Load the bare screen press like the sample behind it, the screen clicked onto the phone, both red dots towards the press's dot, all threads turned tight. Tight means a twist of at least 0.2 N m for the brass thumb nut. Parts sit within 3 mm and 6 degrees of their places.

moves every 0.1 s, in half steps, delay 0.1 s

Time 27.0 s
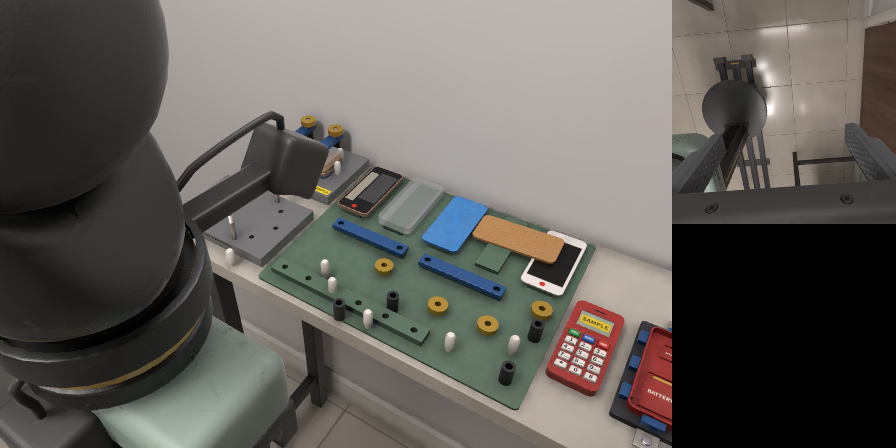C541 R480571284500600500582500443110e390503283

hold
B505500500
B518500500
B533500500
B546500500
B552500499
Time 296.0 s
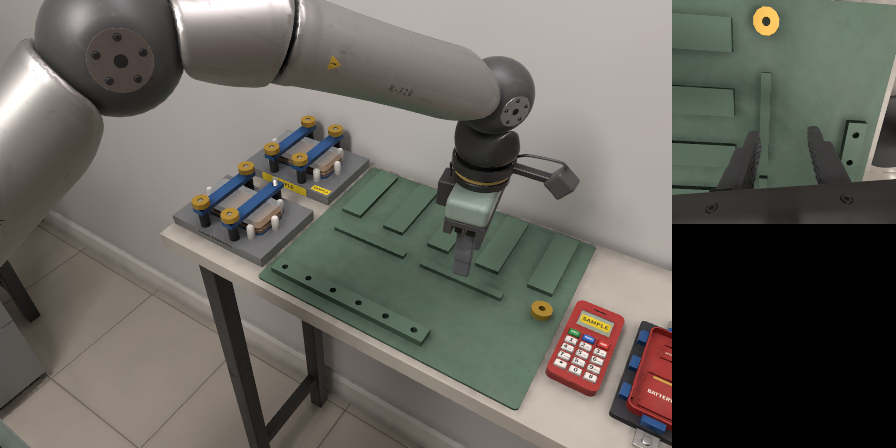C541 R540630380499600500457499410042e459541350

R591526465500498497500
R583530468500498497500
R560530477
R534528486
R514516495
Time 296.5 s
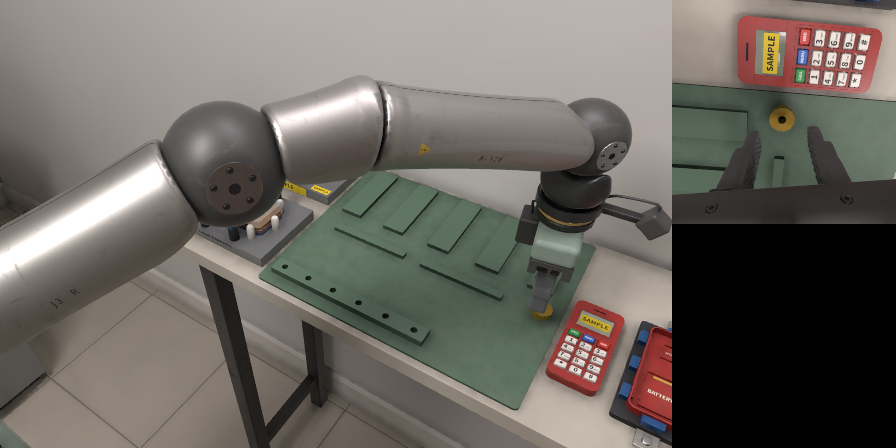C541 R561638372500600500458500409042e475564345

hold
hold
R500500500
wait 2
R500502500
R501514502
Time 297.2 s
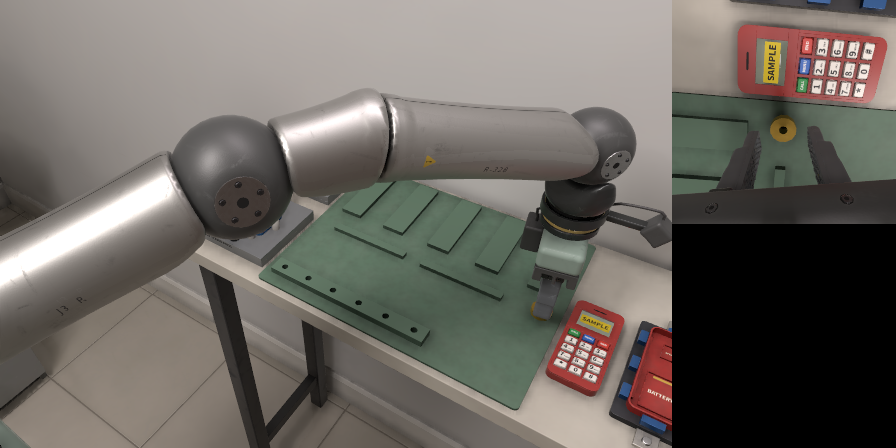C541 R562639372500600500458500409042e477567345

R501528502
R500532500
R500524500
R498514501
hold
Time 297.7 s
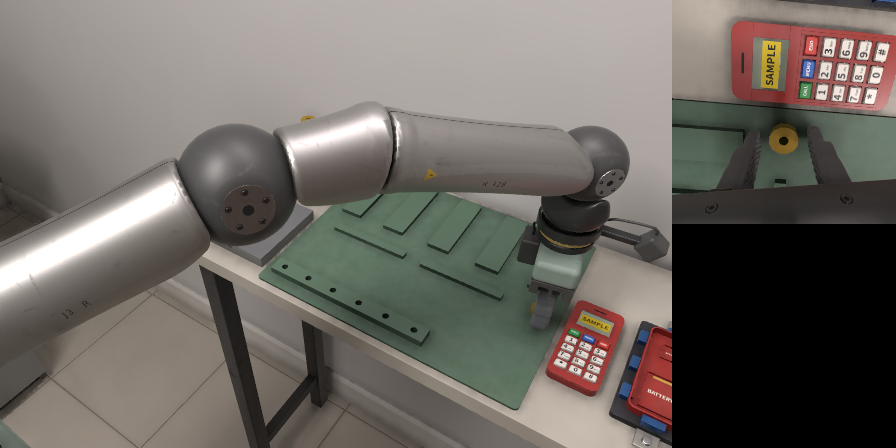C541 R562645372500600500458500409042e477570345

hold
hold
R502500499500500500460
R500500500500500500460
R500500500500500500460
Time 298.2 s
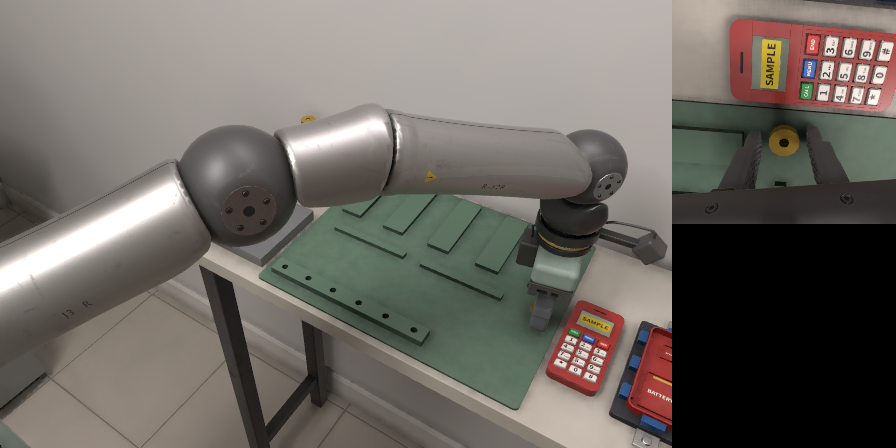C541 R562646372500600500458500409026e477570345

hold
hold
hold
R498484501500498500500
R493468505500496500500
R469452519500488500500
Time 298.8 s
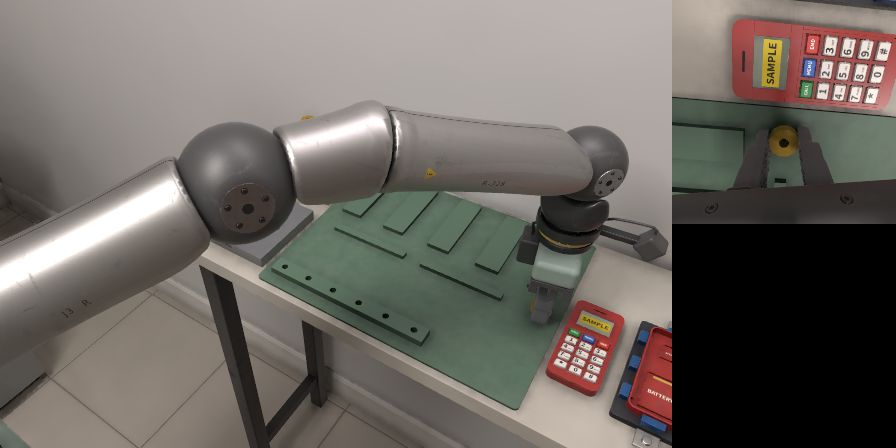C541 R562644372500600500459500409024e477569345

R447446535500478500500
R429450548500470500500
R421464551498468501500
R418472553498466501500
R416476554501466502500
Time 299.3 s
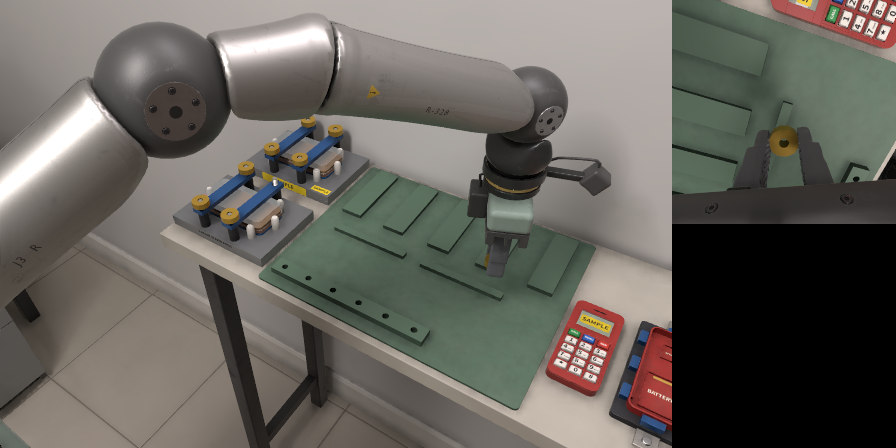C541 R545632383501600500482500402024e466550349

R416480554501466502500
R414484556500464500500
R414486558498464501500
R416488557498464501500
R416490554500466500500
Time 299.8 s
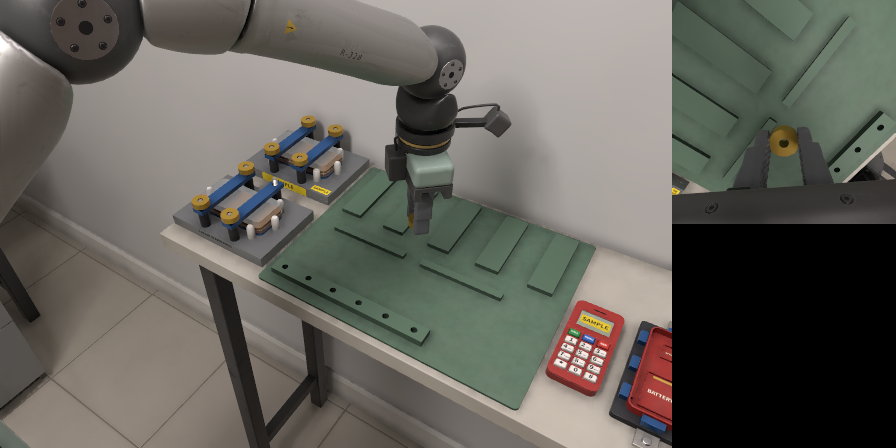C541 R521627399500600500516500401024e452536353

R414492556500466500500
R414494556500464500500
R416496557501464502500
R414496556501464502500
R413498557500464500500e473488510
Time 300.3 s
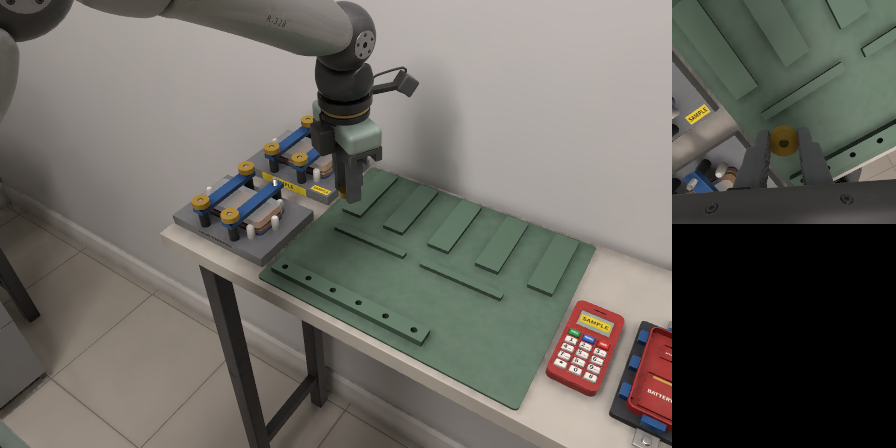C541 R498625414500600500548500412024e440528356

R416500557500466500500
R417504556498466501500
R425508550500468500500
R434512542500474500500
R460514526501484502500
